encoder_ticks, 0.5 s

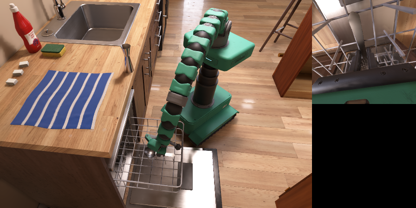R joints -25 31 0 10 -11 14 78, 663 244 448, 10 -10 -99, 71 71 0, 17. Torso joints 190. Camera 1003 668 1477, -40 -53 -75, -79 62 -1
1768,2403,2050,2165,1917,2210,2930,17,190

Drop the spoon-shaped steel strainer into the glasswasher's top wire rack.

1772,2404,2047,2164,1918,2210,2925,42,190
